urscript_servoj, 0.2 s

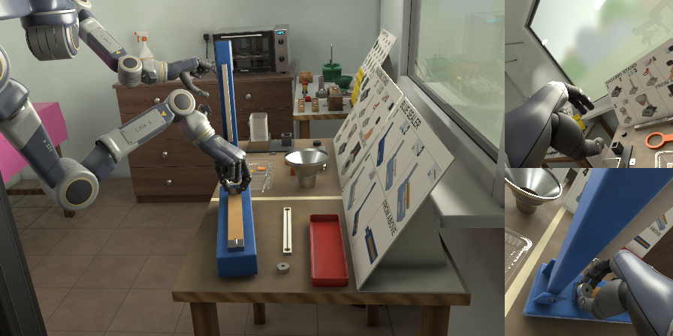R joints -53 31 15 77 -39 -85 54, 494 54 84, 0 0 -100, 95 -33 0, 18, tips 15 31 125, 24 64 125, 6 64 125, -10 40 62, -21 39 55. L joints 93 99 -130 129 -37 -57 129, 452 379 273, 68 18 -71, -68 -18 -71, 48, tips 15 -15 124, 24 -78 125, 6 -79 125, -10 -40 66, -21 -39 59. Torso joints 635. Base. Camera 511 -1008 554, 3 93 -37, 100 -6 -7
servoj([-0.9331, 0.5369, 0.2607, 1.3388, -0.6730, -1.4851, 0.9451]) # right
rq_move(207) # right
set_thumb([0.015, 0.031, 0.125]) # right
set_index([0.024, 0.064, 0.125]) # right
set_middle([0.006, 0.064, 0.125]) # right
set_ring([-0.010, 0.040, 0.062]) # right
set_little([-0.021, 0.039, 0.055]) # right
servoj([1.6251, 1.7212, -2.2748, 2.2439, -0.6470, -0.9863, 2.2479]) # left
rq_move(127) # left
set_thumb([0.015, -0.015, 0.124]) # left
set_index([0.024, -0.078, 0.125]) # left
set_middle([0.006, -0.079, 0.125]) # left
set_ring([-0.010, -0.040, 0.066]) # left
set_little([-0.021, -0.039, 0.059]) # left
set_torso([0.635])
set_base([0.000, 0.000, 0.0000])

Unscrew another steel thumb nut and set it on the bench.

servoj([-0.8637, 0.4651, 0.2489, 1.4444, -0.4750, -1.3621, 0.5872]) # right
rq_move(246) # right
set_thumb([0.017, 0.046, 0.120]) # right
set_index([0.023, 0.058, 0.124]) # right
set_middle([0.006, 0.060, 0.123]) # right
set_ring([-0.010, 0.041, 0.059]) # right
set_little([-0.020, 0.040, 0.054]) # right
servoj([1.6229, 1.7208, -2.2744, 2.2433, -0.6448, -0.9873, 2.2463]) # left
set_ring([-0.010, -0.041, 0.066]) # left
set_base([0.000, 0.000, -0.0001])
